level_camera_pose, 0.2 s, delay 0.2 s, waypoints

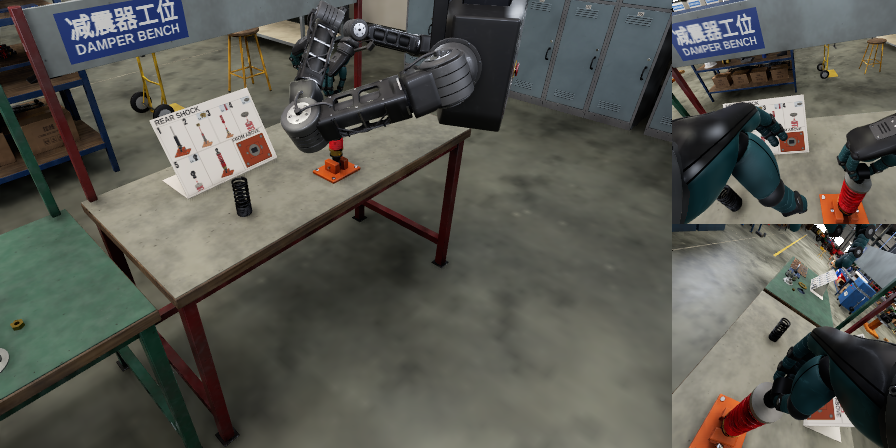R -18 610 1584, -2 100 -1, -77 -2 -63, 14, tips 12 32 123, 24 60 125, 7 62 125, -10 41 58. L -83 471 1447, 17 92 36, 89 1 -46, 76, tips 15 -1 124, 24 -92 125, 7 -93 125, -10 -40 66. Base. Camera 1748, -1 60 80, 100 3 0
R495653646498600499423498437014t500500500i500500500m500500500r500500500 L479618612517592536589501454076t500500500i500500500m500500500r500500500 B500500500

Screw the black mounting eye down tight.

R495652646498600499402498479000t510530487i497484494m499486494r500501499 L479618612517592536589502454077i500499501m500499500
